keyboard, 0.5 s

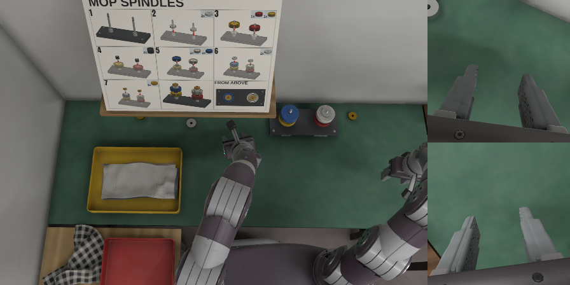R 544 1156 281, 0 100 -1, -98 0 19, 49. L 60 1220 431, -13 80 59, 98 0 22, 50. Base. Camera 1287, 0 95 32, 100 1 0

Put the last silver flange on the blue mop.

L> a66 f14 w24 q5
